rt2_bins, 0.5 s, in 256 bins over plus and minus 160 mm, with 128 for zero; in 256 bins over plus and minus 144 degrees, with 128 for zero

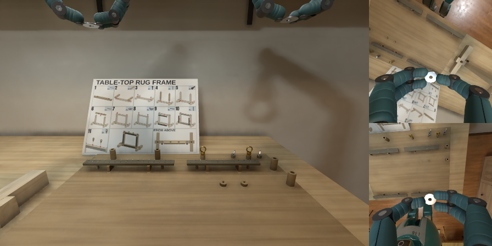R 467 -153 348, 0 0 -100, -2 -100 0, 14, tips 0 -17 130, 12 13 131, -12 13 131. L 493 149 348, 0 0 -100, -42 91 0, 15, tips 0 18 130, 12 -13 131, -12 -14 131. Base. Head 0 15. Camera 201 0 267, 96 0 -27, 0 -100 0

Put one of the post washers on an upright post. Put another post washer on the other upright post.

0 128 128 128 128 128 128 255 128 128 128 128 128 128 128 128 128 128 128 128 128 128 128 255 128 128 128 128 128 128 128 128 128 128 144 128 128 128
